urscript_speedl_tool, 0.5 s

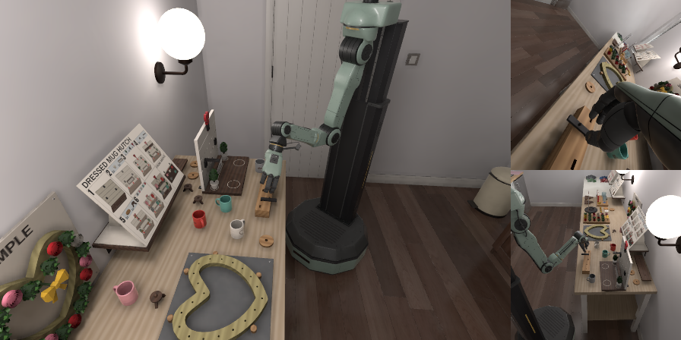R 59 777 961, -23 97 3, -14 0 -99, 24, tips 19 34 149, 31 78 150, 8 77 150, -13 48 79. Base. Camera 896, 0 58 81, 100 1 0

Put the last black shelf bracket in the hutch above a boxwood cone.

speedl(in_tool([0.062, 0.020, 0.044, 0.02, -0.02, 0.01]), a=5)
rq_move(202)
set_thumb([0.000, 0.000, 0.000])
set_index([0.000, 0.000, 0.000])
set_middle([0.000, 0.000, 0.000])
set_ring([0.000, 0.000, 0.000])
set_base([0.000, 0.000, 0.000])
